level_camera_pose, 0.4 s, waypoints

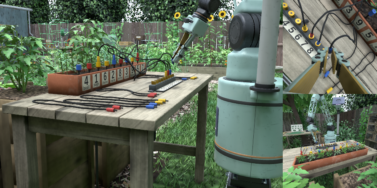R 193 96 1638, -49 87 7, -31 -25 92, 11. Camera 228, 0 18 98, 100 -1 0
R548524659451587507469475592011

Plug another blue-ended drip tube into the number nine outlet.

R548529660443580479452488587000
